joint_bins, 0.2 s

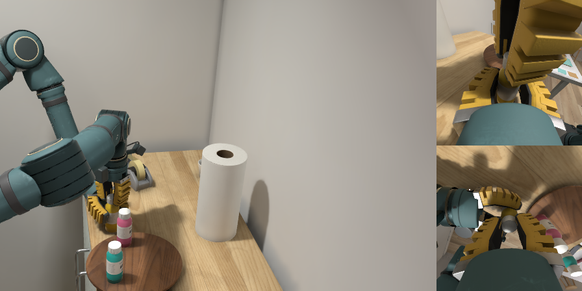R joints -3 62 50 90 -62 75 -149, 515 115 1001, 0 0 -100, 68 -74 0, 21. L joints 28 45 8 119 81 57 11, 515 110 953, 35 -92 -17, -93 -36 0, 31. Torso joints 115. Camera 391 -936 1725, 30 83 -47, 95 -29 10

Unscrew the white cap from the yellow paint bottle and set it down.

128 128 128 127 129 129 126 15 128 128 128 128 128 128 128 0 128
